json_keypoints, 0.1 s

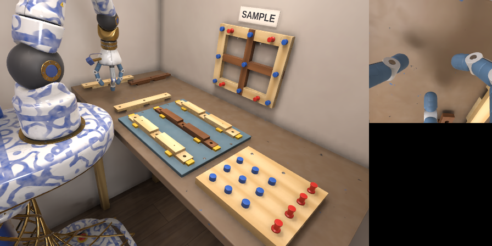R 339 249 918, -2 9 -100, 25 97 8, 57, tips 0 -37 146, 32 18 147, -32 19 147. Base. Camera -25 -615 1276, 58 63 -51, 76 -65 6
{"arm": {"points": [341.2, 238.6, 1037.1, 329.1, 212.0, 914.4, 348.3, 286.8, 920.8], "thumb": [0.0, -37.2, 146.4], "index": [31.6, 18.1, 146.7], "middle": [-31.6, 18.5, 146.5]}, "base": [0.0, 0.0, 0.000]}

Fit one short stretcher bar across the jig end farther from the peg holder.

{"arm": {"points": [344.5, 297.9, 1037.0, 337.2, 270.9, 914.0, 348.3, 347.6, 921.1], "thumb": [0.0, -36.7, 147.1], "index": [31.4, 18.1, 146.5], "middle": [-31.3, 17.9, 146.7]}, "base": [0.1, 0.0, 0.000]}
